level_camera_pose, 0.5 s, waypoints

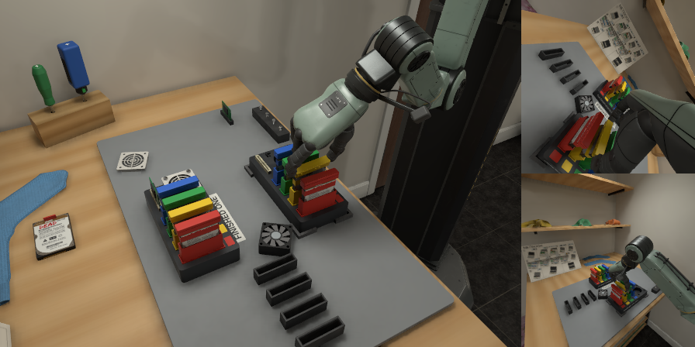R 98 506 622, -12 95 28, -87 3 -49, 48, tips 20 10 149, 19 100 150, 8 54 76, -13 51 68. Base. Camera 649, 0 65 76, 100 0 0
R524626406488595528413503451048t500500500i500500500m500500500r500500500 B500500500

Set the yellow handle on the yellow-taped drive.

R524628407495600504413497451033t501520499i502481499m500499501r500499500
